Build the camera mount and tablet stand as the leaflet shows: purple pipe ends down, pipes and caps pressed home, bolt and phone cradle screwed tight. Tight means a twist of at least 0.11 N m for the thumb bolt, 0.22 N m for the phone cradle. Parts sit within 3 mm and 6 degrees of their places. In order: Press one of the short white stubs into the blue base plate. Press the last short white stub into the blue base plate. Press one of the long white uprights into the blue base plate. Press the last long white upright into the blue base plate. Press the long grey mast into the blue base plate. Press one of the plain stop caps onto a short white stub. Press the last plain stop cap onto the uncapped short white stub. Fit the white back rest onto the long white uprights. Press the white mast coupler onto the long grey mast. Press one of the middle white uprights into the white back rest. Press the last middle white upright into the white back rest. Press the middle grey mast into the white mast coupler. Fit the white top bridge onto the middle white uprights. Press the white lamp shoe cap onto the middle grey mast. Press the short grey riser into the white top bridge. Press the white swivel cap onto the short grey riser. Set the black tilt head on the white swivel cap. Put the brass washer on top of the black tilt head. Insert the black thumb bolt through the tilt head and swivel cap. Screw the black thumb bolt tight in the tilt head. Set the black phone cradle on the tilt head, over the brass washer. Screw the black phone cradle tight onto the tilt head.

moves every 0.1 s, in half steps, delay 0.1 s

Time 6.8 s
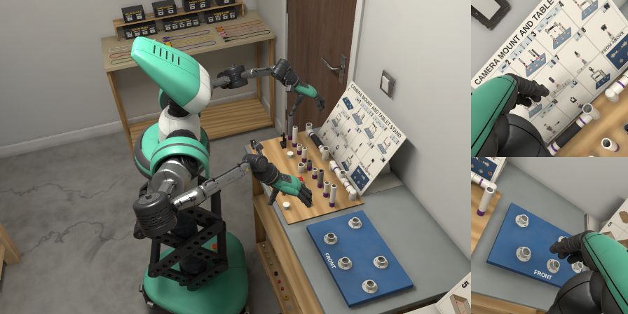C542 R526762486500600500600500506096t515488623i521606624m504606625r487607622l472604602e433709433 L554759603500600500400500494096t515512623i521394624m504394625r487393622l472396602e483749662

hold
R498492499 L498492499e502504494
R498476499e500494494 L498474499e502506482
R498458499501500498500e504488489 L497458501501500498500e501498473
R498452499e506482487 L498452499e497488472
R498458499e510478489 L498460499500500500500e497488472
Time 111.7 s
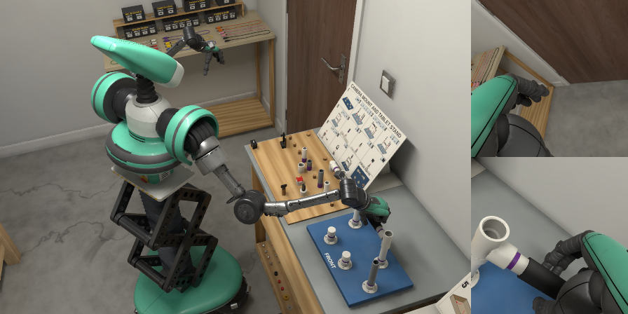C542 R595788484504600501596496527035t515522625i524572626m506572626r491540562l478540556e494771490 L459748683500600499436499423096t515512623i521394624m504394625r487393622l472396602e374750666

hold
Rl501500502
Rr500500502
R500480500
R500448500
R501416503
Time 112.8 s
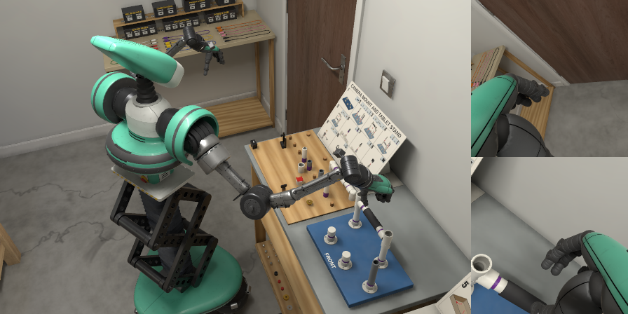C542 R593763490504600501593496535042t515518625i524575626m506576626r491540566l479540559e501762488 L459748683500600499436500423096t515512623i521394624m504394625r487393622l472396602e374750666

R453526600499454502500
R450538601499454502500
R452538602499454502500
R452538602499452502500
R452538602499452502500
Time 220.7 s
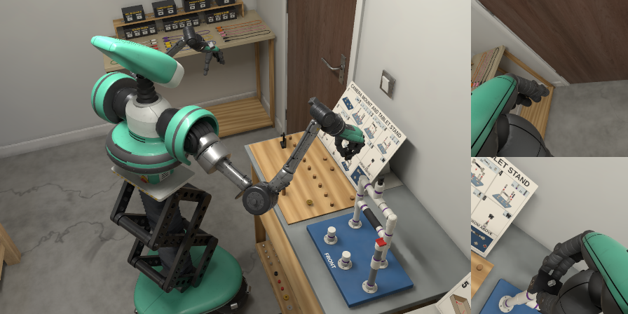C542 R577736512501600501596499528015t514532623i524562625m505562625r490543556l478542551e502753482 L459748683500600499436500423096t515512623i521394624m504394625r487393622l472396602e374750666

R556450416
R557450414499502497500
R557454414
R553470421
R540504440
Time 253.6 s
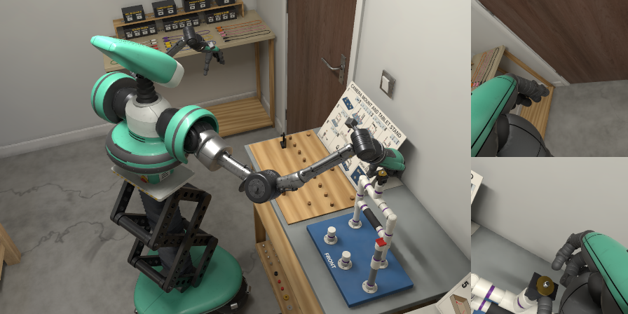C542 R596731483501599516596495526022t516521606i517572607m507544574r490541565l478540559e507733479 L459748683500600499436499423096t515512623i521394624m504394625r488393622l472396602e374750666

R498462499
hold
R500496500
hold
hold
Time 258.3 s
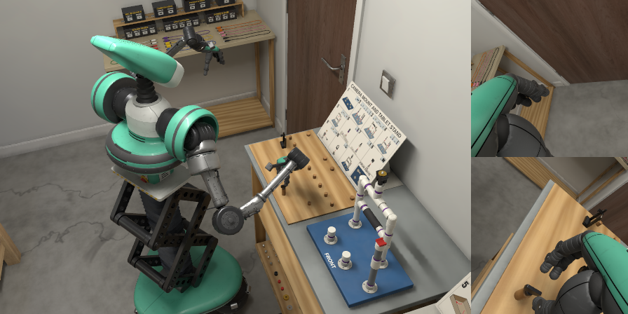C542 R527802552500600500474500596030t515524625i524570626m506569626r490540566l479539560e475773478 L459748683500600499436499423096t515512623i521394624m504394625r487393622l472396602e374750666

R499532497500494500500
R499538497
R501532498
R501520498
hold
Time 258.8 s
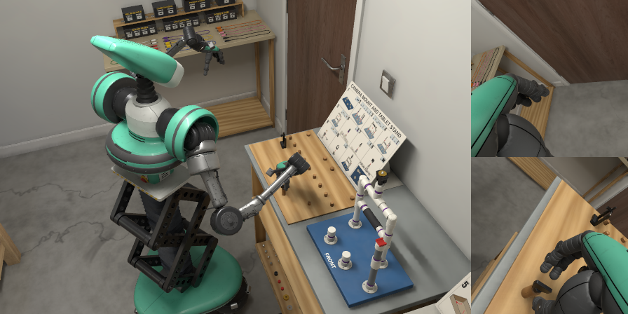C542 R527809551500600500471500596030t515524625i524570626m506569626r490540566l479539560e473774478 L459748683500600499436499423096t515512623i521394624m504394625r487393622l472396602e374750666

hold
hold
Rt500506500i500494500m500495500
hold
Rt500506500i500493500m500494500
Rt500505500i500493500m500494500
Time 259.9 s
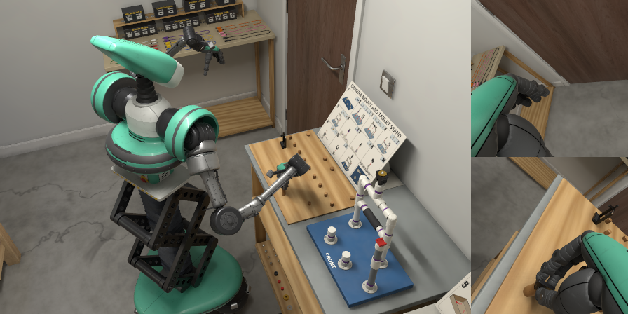C542 R527810551500600500471500596003t515536625i524554626m506555626r490540566l479539560e473774478 L459748683500600499436499423096t515512623i521394624m504394625r487393622l472396602e374750666

Rt500508497i499495498m500497498
Rt501515495i498493497m499495497r500500497l500500497
Rt502521492i497491496m499493495l501500497
R498486499r500500497
R497460501i498490497m500492496r500500497l501501498
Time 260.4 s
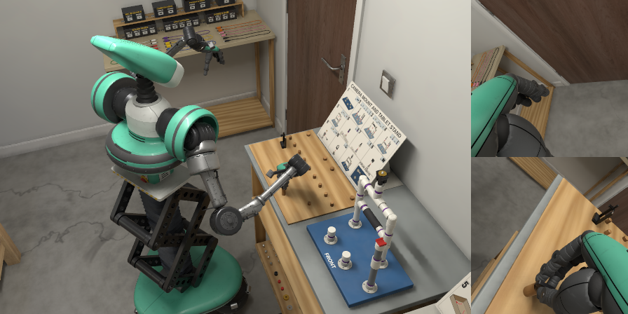C542 R527809551500600500471500596000t515538624i523553626m506554625r490540563l479539557e473774478 L459748683500600499436499423096t515512623i521394624m504394625r488393622l472396602e374750666

R499438502502502501500i498490496l501501498
R502430507501504504500t503518493r500500497l500500498
R506430519497514516500m499491496r500500497l500500498
R513432536493530533500
R517434550492542548500r500501497l500501498
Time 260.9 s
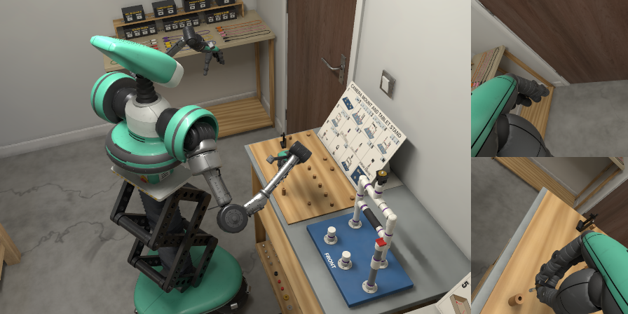C542 R527794554493600499478500598000t515538624i524552626m507554625r490540559l479540554e478772479 L459748683500600499436500423096t515512623i521394624m504394625r487393622l472396602e374750666

R519434555491548552500
R518434557491550552500
R517434556491550552500t503519493r499501499l500501499
R515436554491550552500
R516438552491550552500
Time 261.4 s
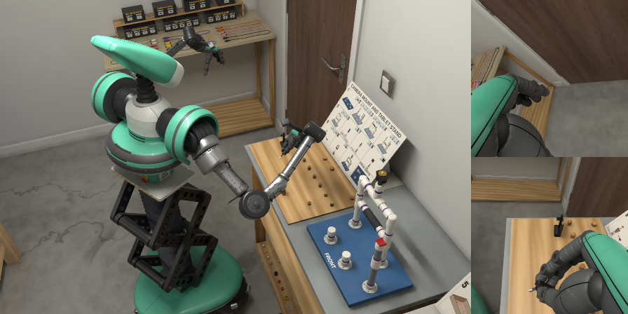C542 R530776568449586502519509598000t515538624i524552626m507554625r490542557l478541552e497764486 L459748683500600499436500423096t515512623i521394624m504394625r487393622l472396602e374750666

R516438552490550554500r500501499l500500499
R514440551488550553500
R512442551486548552500
R513442549486548552500
R512442546484548552500
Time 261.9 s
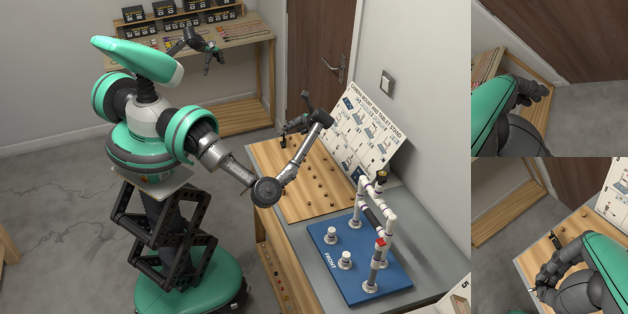C542 R533760582420556523548536580000t515538624i524553626m507554625r490543556l478542551e507756491 L459748683500600499436500423096t515512623i521394624m504394625r487393622l472396602e374750666

R510444546482546553500e525462508
R510446546481546555500
R508448545479546554500
R506448544479546554500
R507446542479544554500
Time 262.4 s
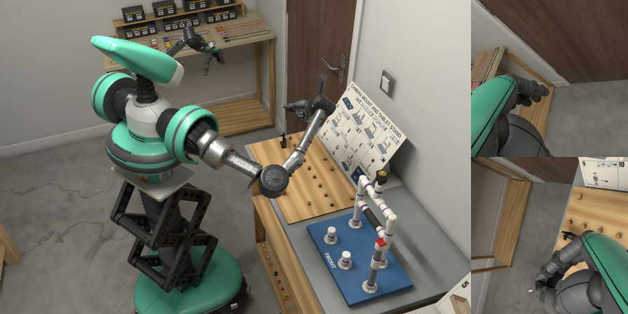C542 R535744595417523551550572549000t515538624i524553626m507554625r490543556l478542551e513747494 L459748683500600499436500423096t515512623i521394624m504394625r488393622l472396602e374750666

R507446542479544554500
R507446542479544554500
R504446544479544554500
R504444544479544554500
R503450541481540550500t504519492m498491495
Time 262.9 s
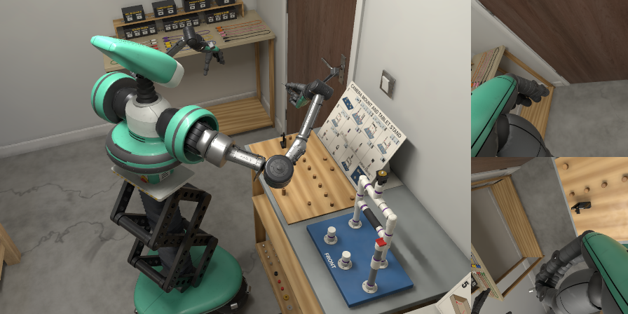C542 R537730608437499578521596518000t515538624i524553626m507554625r490543556l478542551e518742500 L459748683500600499436500423096t515512623i521394624m504394625r487393622l472396602e374750666

R501458534484534541500
R501470522488524528500
R501484509
R501496503499502504500
hold
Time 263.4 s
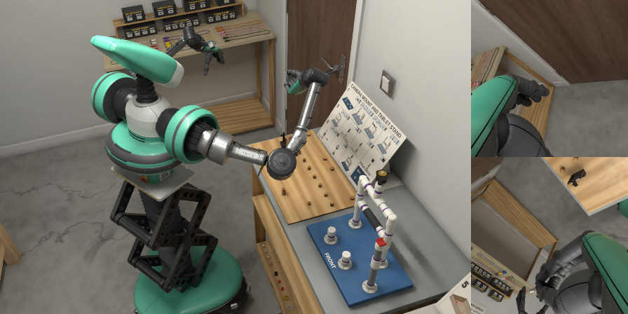C542 R539721614456495590498600505000t515538624i524553626m506554625r490543556l478542551e521740507 L459748684500600499436499423096t515512623i521394624m504394625r487393622l472396602e374750666

hold
B500499500
B498497499
B496493498
B493488498
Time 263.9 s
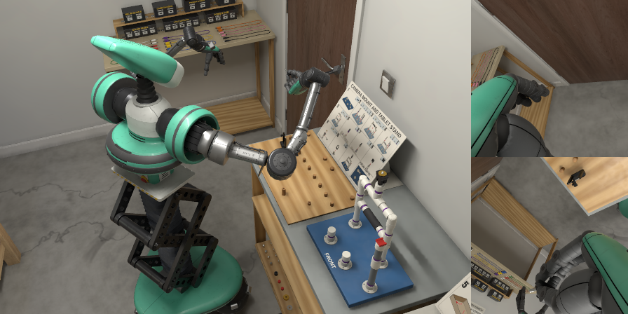C542 R539722613456495590498600505000t515538624i524553626m506554625r490543556l478542551e521740505 L460749682500600499436499423096t515512623i521394624m504394625r487393622l472396602e375750665

B491484497
B488481496
B487477495
R499498497 B484473494
B482470493
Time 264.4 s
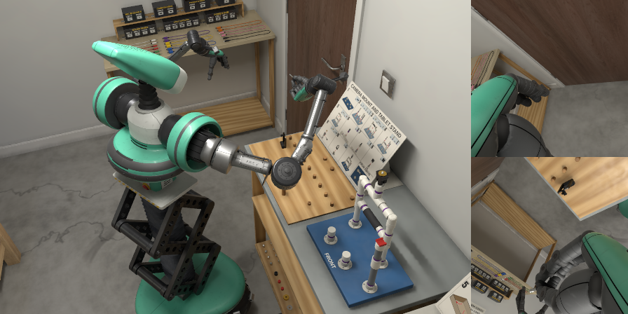C542 R544722601457495590498600505000t515538624i524553626m506554625r490543556l478542551e524740496 L465748672500600499435499424096t515512623i521394624m504394625r487393622l472396602e379750657

B480467493
B479464493
B478461492
B476459491
B475457491
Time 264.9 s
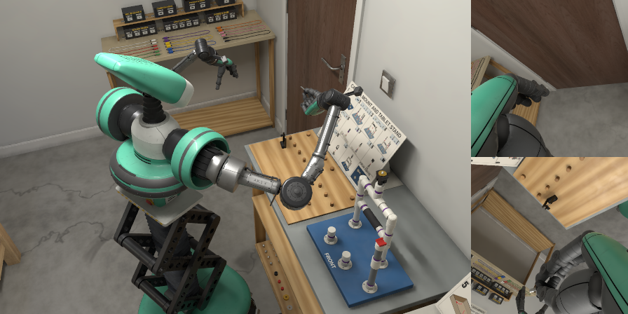C542 R552721577460495591498600505000t515538624i524553626m506554625r490543556l478542551e529740473 L475748650500600499433499426096t515512623i521394624m504394625r487393622l472396602e388750638

B473456490
B473454490
B472453490
Rt503519493i497489496m500492497 B472452490
B471452489
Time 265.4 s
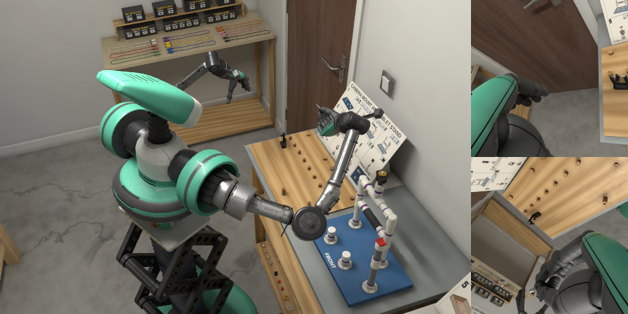C542 R562721546463495593499600505000t515538624i524553626m506554625r490543556l478542551e535740444 L488748621500600499430499428096t515512623i521394624m504394625r487393622l472396602e400750613

B471451490
B472452490
B472453490
B473454490
B473455490
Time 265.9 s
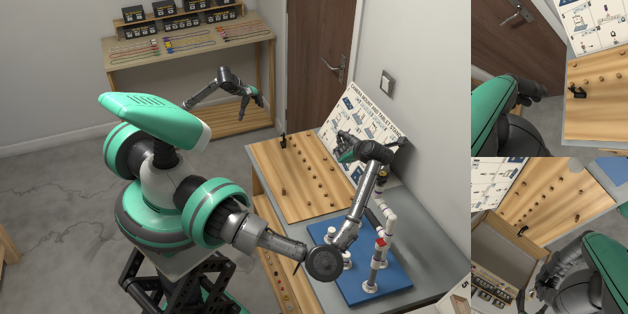C542 R571722513467495594499600505000t515538624i524553626m507554626r490543556l478542551e540740412 L500748591500600499428499431096t515512623i521394624m504394625r487393622l472396602e412750586

B475456491
B475458491
B477461492
R499500502 B478464492
B481467493
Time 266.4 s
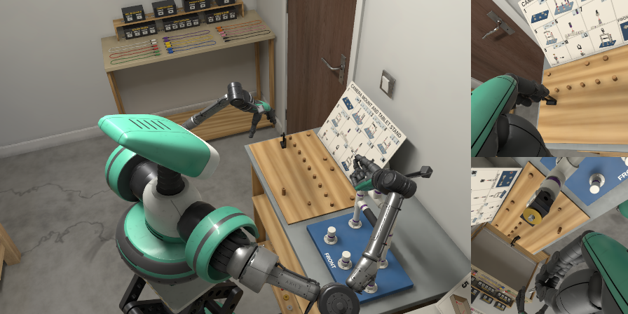C542 R578722481470495595499600505000t515538624i524553626m507554626r490543556l478542551e545740378 L510748562500600500425500433096t515512623i521394624m504394625r487393622l472396602e423750558

B482470493
B484473494
B486476495
B489480496
B491484497
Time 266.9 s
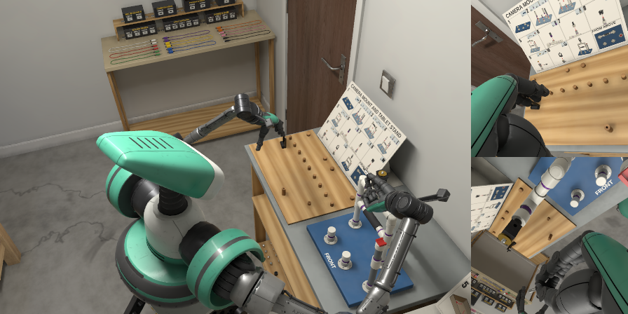C542 R582722465472495596499600505000t515538624i524553626m507554626r490543556l478542551e546740363 L515748546500600500424500435096t515512623i521394624m504394625r488393622l472396602e428750545

B493487497
B495491498
hold
hold
Rt504519493m499491495
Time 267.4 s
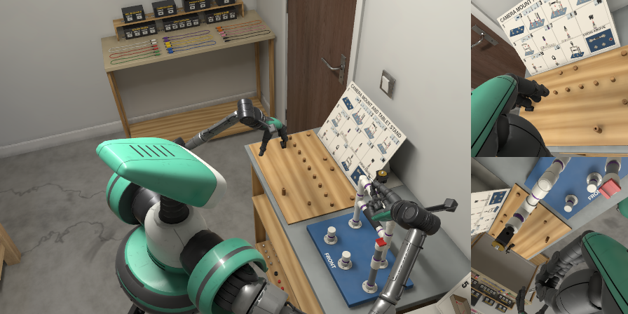C542 R583722458472495596499600505000t515538624i524553626m507554626r490543556l478542551e547740356 L517748540500600500424500435096t515512623i521394624m504394625r488393622l472396602e430750538

hold
hold
hold
R506506500 L524484487495504496500t500497501i500503501m500504500r500504500l500503502
R514514503 L548472476489508490500t500491501i500509501m500509500r500510500l500507504
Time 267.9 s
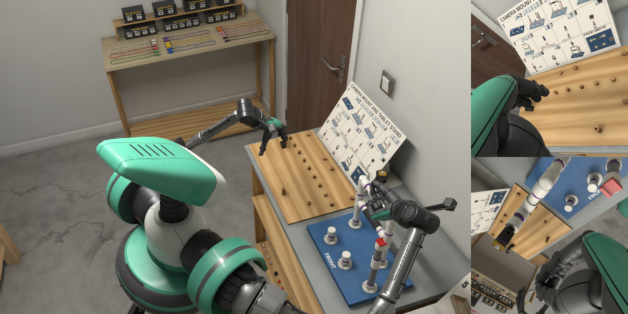C542 R584722459472495596499600505000t516538624i524553626m507553625r490543556l478542551e547740356 L518747540501600498423499436096t515512623i521395624m504395625r488394622l472396603e431749538

R518518504 L569460465484510486500t500488501i500511501m500512500r500512500l500509504
R520520503 L578454459482512485500t500489500i500512500m500512500r500512500l501509504
R520520503 L583450457480514485500t500489500i500511500m500512500r500512500l501508503
R520520503 L583452457481514483500t500496500i500502500m500501500r500506500l500505502
R522522503498502499500 L582452458481512483500t500482500i500508500m500505500r500505500l500506501
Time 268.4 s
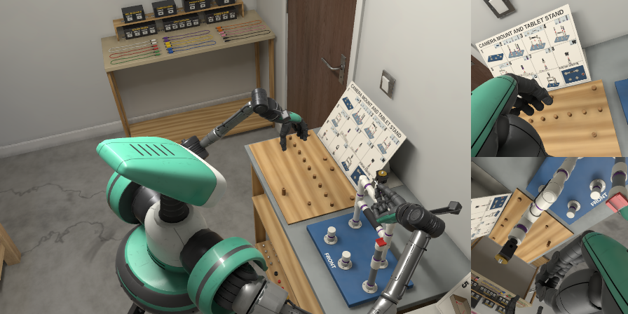C542 R588727460472495596499600505000t516538624i524553626m507553625r490543556l478542551e547742358 L536737530511598483417499444069t515496624i521412626m504411625r488412622l473409608e445746534

R526524505 L582450458481512483500t500496500i500504500m500504500
R528526505 L585450457479512482500t500490500i500505500m500504500
R526526505 L585452457479512480500t500504500i500500499m500502500e541456478
R523524506 L585452457481512481500i500499500e538452477
R521522507 L581450460481512483500i500499500
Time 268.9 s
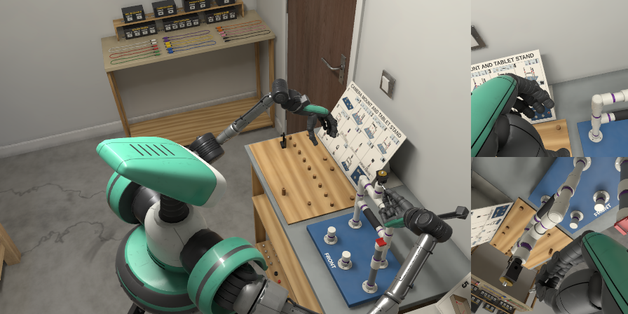C542 R595734461473496596499600504000t516538624i524553626m507553625r490543556l478542551e549744363 L561723518522590462411503455058t515488625i521416625m504415625r488415622l473413609e461734525

R521522507 L582452458481512483500
R521522507 L585458455481512483500
R516518508 L586474447481512483500e537452454
R511514510498502499500 L582494439484510484500e529454459
R506508513 L568524439489506488500e519478470
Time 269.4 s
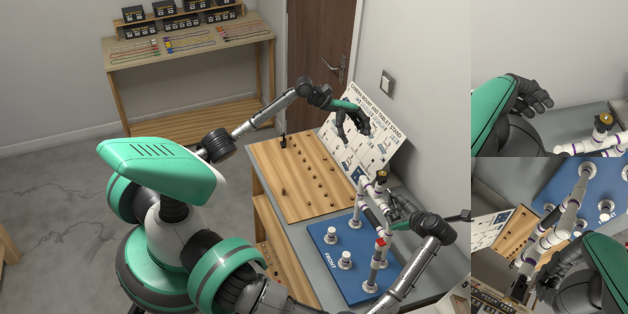C542 R600739463473496596499600504000t516538624i524553626m507553625r490543556l478542551e549746366 L581715506528580446407508464060t515490625i521415625m504415625r488415622l473413609e471723515

R502504513 L553548438492502491500e510502482
R500504513 L537558449e504512495
R500502513500500500500 L524550460e501512498
L512530479e502506501
R499500504
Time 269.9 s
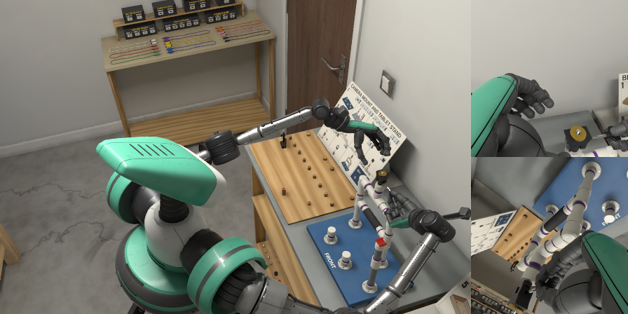C542 R600740466473496596499600503000t516538624i524553626m507553625r490543556l478542551e550746369 L592726492530576442407511465060t515490625i521415625m504415625r488415622l473413609e474721510

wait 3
L500500500
hold
R496498505
R495498509
R495498509502500501500
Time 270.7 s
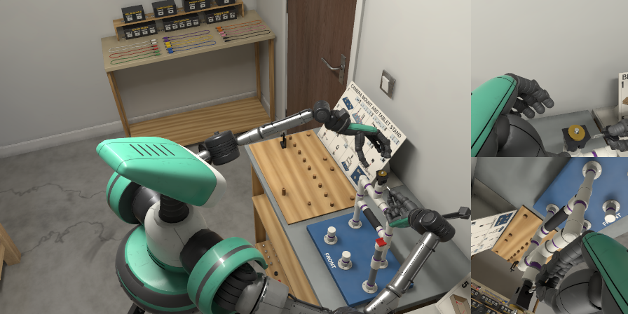C542 R600740467473497596499600503000t516538624i524553626m507553625r490543556l478542551e550746369 L592726492530576442407511465060t515490625i521415625m504415625r488415622l473413609e474722510

R498498506
R498500506
R498500506t503519493m499493496
R498500506
R498498506
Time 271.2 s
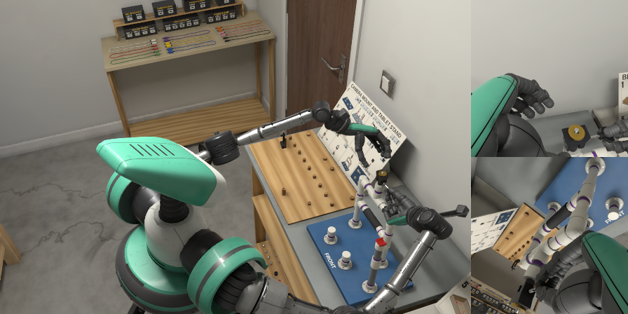C542 R599740469473496596499600504000t516538624i524553626m507554625r490543556l478542551e550747370 L592726492530576442407511465060t515490625i521415625m504415625r488415622l473413609e474722510

R497498508
hold
R499500504
hold
hold
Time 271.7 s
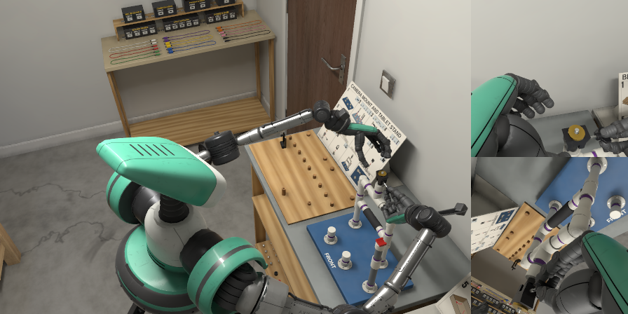C542 R599740470473496596499600504000t515538624i524553626m506554625r490543556l478542551e551747371 L592726492530576442407511465060t515490625i521415625m504415625r488415622l473413609e474722510

hold
R499498502
R499498504
R498498506
R498500506
R497500508
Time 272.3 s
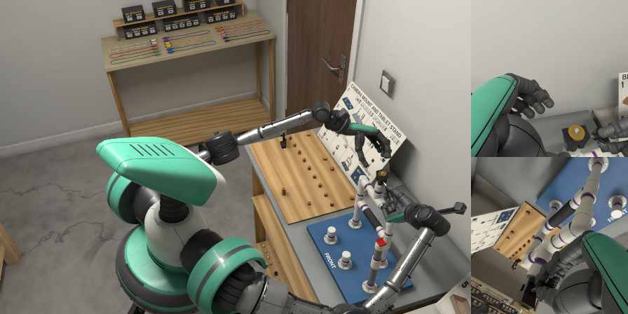C542 R599740471473496596499600504000t515538624i524553626m506554625r490543556l478542551e551747372 L592726492530576442407511465060t515490625i521415625m504415625r488415622l473413609e474722510

R497500509
hold
R497498501
R498498499
hold
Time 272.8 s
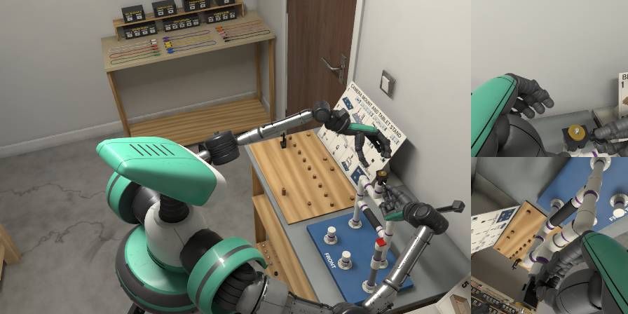C542 R598740472473496596499600504000t515538624i524553626m506554625r490543556l478542551e551747373 L592726492530576442407511465060t515490625i521415625m504415625r488415622l473413609e474722510

R500500500502500494500
R501500504509500467500
R500500506518502436500
R498498506523502415500
R499498504524500413500
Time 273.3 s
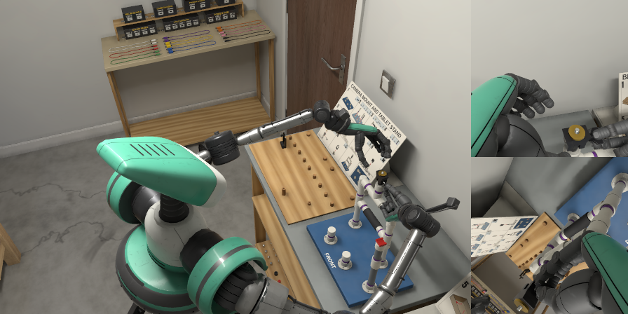C542 R599740474473496596528595512000t515538624i524553626m506554625r490543556l478542551e549749368 L592726492530576442407511465060t515490625i521415625m504415625r488415622l473413609e474722510

R498498506518500436500
R497498508510500465500
R497498508
R498500506497502508500
R499500504489502538500
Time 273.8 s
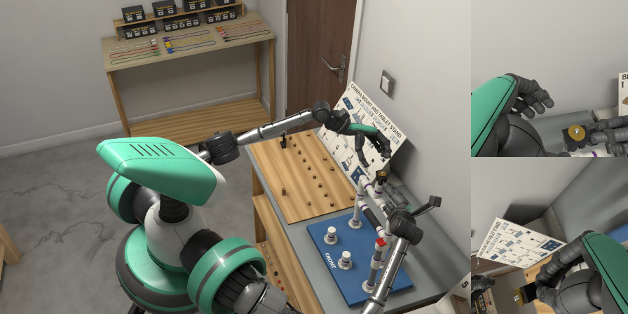C542 R598740475471497596562575522000t515538624i524553626m506554625r490543556l478542551e545753362 L592726492530576442407511465060t515490625i521415625m504415625r488415622l473413609e474722510

R497500501480500569500
R497500501475498591500
R497500501474498599500
R496500501473500603500
R496500501471500602500
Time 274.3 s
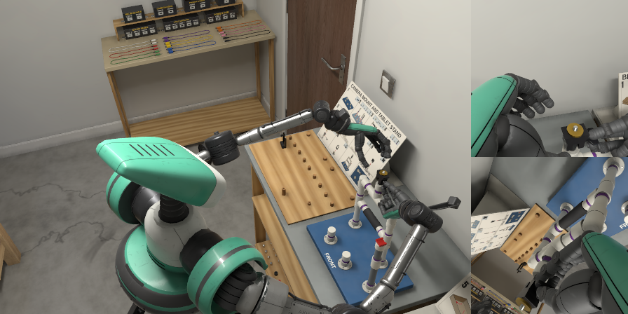C542 R598740475474495596499600505000t515538624i524552626m506554625r490543556l478542551e550748372 L592726492530576442407511465060t515490625i521415625m504415625r488415622l473413609e474722510

R496498501474498595500
R497498501477498579500
R497498501486498546500
R497498501496498518500
R498500499
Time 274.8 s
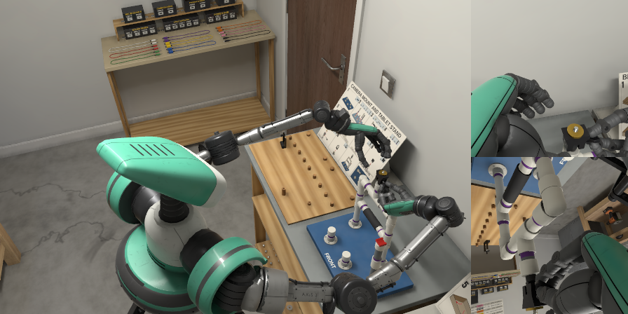C542 R597740475476497597440579487000t515538624i524552626m506554625r490543556l478542551e554742389 L592726492530576442407511465060t515490625i521415625m504415625r488415622l473413609e474722510

R498500499500500500500
hold
hold
Rt503514495i498492497m499494498 L499504489t500498500i500503500m500503500r500503500l500504500
R500500500t501505499i499497499m500498499 L501510479t500496500i500505500m500505500r500505500l500506500e501502503
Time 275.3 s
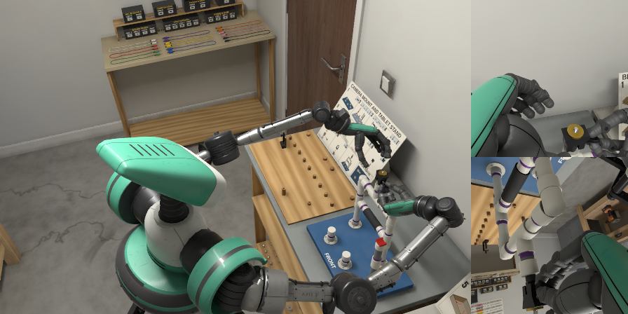C542 R597740475476497597440579487000t515538624i524552626m506554625r490543556l478542551e554742389 L592726492530576442407511465060t515490625i521415625m504415625r488415622l473414609e474722510

R501500498t500499500i500501500m500501500 L506520477t500496500i500505500m500505500r500505500l500506500e499500502
R502500494501500498500t500499500i500501500 L509524480t500496500i500505500m500505500r500505500l500506500e500496500
R507500481510506497500t500499500i500502500m500502500 L509526480t500496500i500505500m500505500r500505500l500506500e501498498
R511500468517508487500t500498500i500503500m500502500 L509524480t500496500i500505500m500505500r500505500l500506500e501496496
R511502468525506452500t500495500i500507500m500505500r500499502l500499501e487524428 L508520482t500496500i500505500m500505500r500505500l500506500e504498495
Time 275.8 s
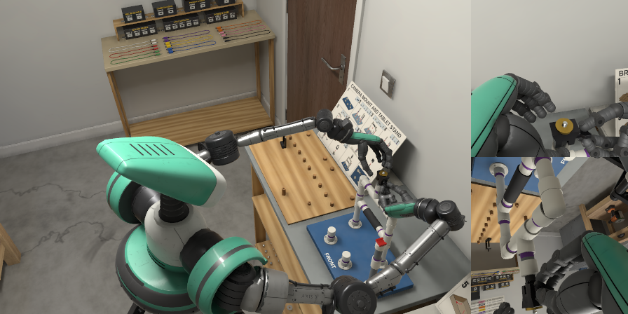C542 R598740473478494597441580492005t515536625i524555626m506556626r490543556l478542551e554743387 L594732486530576442407511465046t515484625i521424625m504423625r488423622l473424609e474722510

R507500481530502413500t500494500i500509500m500507500r500497503 L507514486t500496500i500505500m500505500r500505500l500505500e502500494
R502500494531500392500r500498506l500499504 L503510491t500495500i500505500m500505500r500505500l500505500e501498498
R502496501530500388500t500498500r500499504l501499503 L501506496t500495500i500505500m500505500r500505500l500505500e500494500
R502498501530500388500r500500503l501499506 Lt500495500i500505500m500505500r500505500l500505500
R502496501532500388500r500501504l501500503 Lt500495500i500505500m500505500r500505500l500505500
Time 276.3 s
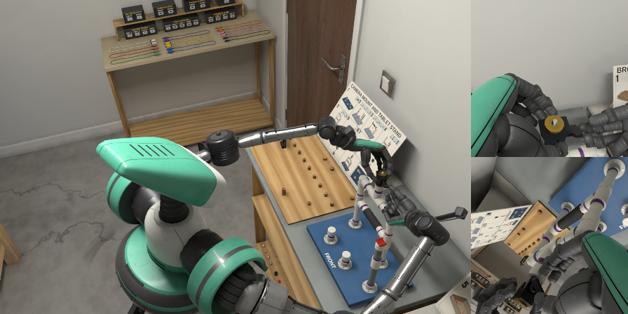C542 R600740470470488595517597517019t515530625i524564626m506563626r490540561l478540554e549750369 L595735484530576442407511465032t516478625i521431625m504431625r488431622l472432609e475721509

R502498501532502388500r500500504l500500503 Lt499494500i500505500m500505500r500505500l500505500
R503496499532502388500l500500502 Lt499494500i500505500m500505500r500505500l500505500
R503496499531502390500r500500502 Lt500494500i500506500m500505500r500505500l500504500
R503496499531502392500 Lt500497500i500506500m500505500r500505500l500504500
R503498499529502396500l501500501 Lt501492498i500503499m500502499r500506500
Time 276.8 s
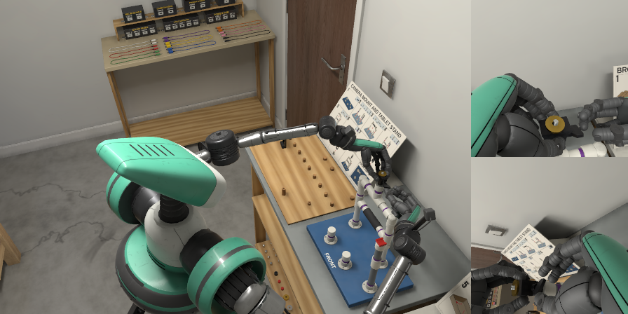C542 R600739469461496592587532538019t515530625i524564626m506564626r490540566l478539559e539761360 L595735484530576442407511465019t515472625i521438626m504438626r488438622l472440609e475721509

R503498499528504400500e451594593 Lt502477492i500510496m500504497
R503498497528502402500e447590641 Lt504464484i499517493m500508496
R501500498529502398500e457562661 Lt505462481i499521491m500511495
R497502501530500394500 Lt505463482i499522490m501513494
R496502505531498390500 L500502500i499523490m501514494r500501500l500501500
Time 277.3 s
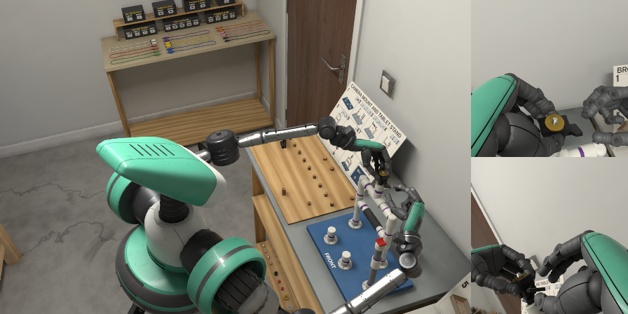C542 R600739469465509593569435532019t515530625i524564626m506564626r490540566l479539560e527782392 L595735484530576442407511465015t515467624i523438626m504437626r488444622l472442609e475721509

R497498501526500412500 Lt504465483
R498496499514500454500 L499504497t505464482e496494505
R498498499 Le498488506
hold
hold
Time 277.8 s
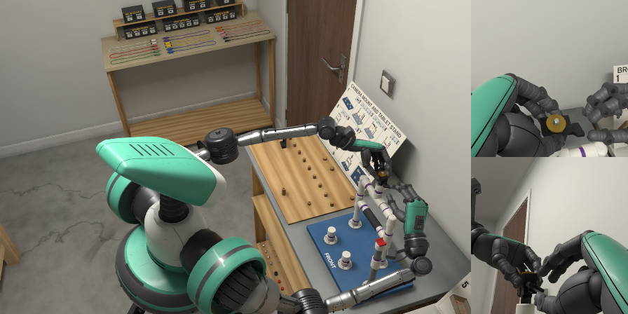C542 R600739469468511594537410523019t515530625i524564626m506564626r490540566l479539560e531778399 L595736484531576442407511465015t516468624i526439625m505437626r488444622l472443609e474719510

R502500501500500500500
hold
hold
R492498516497504508500t500507500i500493500m500494500
R485498531497508514500
